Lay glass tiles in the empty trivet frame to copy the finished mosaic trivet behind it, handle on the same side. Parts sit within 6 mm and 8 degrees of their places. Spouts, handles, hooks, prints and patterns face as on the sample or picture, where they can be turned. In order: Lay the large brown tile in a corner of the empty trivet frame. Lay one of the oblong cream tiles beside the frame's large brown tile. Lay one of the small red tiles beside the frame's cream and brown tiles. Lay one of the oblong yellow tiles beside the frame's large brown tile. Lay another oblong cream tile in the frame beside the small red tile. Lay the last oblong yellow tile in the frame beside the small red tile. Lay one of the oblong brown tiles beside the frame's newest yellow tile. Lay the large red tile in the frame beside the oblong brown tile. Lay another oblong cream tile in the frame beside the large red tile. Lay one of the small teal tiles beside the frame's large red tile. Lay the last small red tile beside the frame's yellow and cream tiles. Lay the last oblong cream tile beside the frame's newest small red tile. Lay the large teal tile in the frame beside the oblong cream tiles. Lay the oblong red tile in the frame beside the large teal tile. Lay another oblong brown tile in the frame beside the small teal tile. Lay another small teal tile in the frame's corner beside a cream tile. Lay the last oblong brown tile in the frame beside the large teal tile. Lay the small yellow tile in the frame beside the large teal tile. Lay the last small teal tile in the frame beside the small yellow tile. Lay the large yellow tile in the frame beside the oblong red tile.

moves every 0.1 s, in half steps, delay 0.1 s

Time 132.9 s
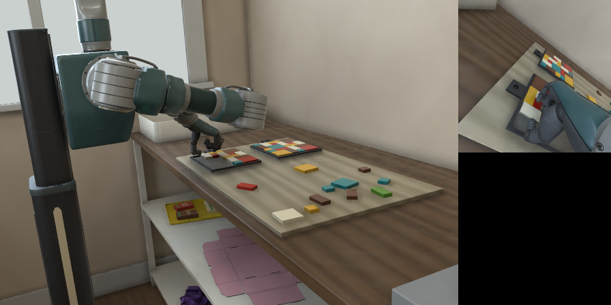C515 R478592595498600507592499540026t516518608i516576607m506543574r490541565l479539559e510544519

R569486436498494499500r500499501e546478414
R580488425498494499500e548476396
R586492420498494499500e544474382
R587494418498494499500e535474377
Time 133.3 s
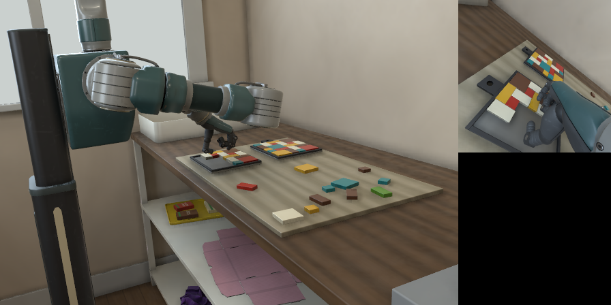C515 R491589583498600506590500543030t516516607i516578608m506543574r490540566l479539559e519540503

R589494419498494499500
R588496421496494499500
R588496421496494499500
R588496421499492497500e494474379
